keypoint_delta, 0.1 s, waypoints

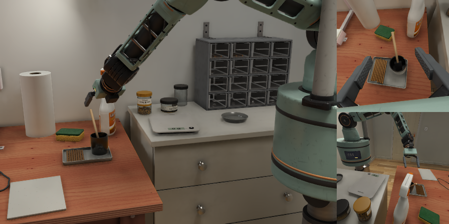R -224 309 1192, -41 59 70, 86 -1 51, 80. Camera 508, 0 28 96, 100 0 0

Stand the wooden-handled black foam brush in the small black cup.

R499500504501499500501499499
